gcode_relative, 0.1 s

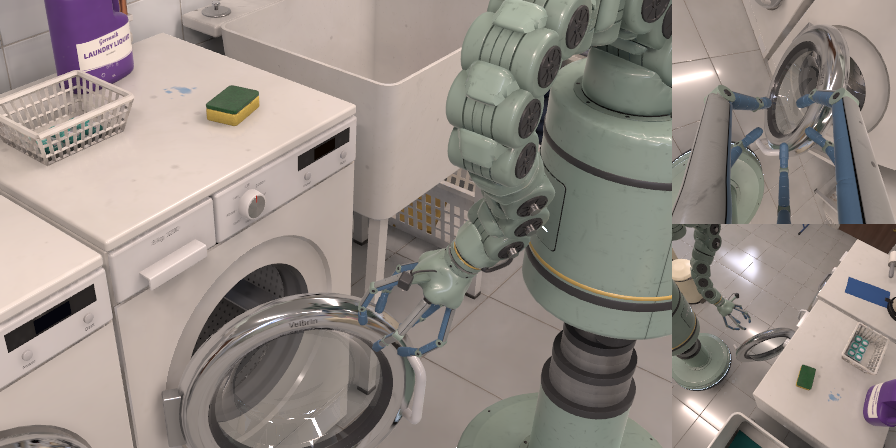R 373 21 662, 49 -24 -84, -44 -90 0, 69, tips 0 -40 191, 38 -12 192, 24 33 192, -24 33 192, -39 -13 191. Camera 574 1117 1618, -9 -82 -56, -100 10 1

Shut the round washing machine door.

G91 G1 X0.1 Y-0.9 Z-2.1 A0.0 B0.0 C0.0 S68.7
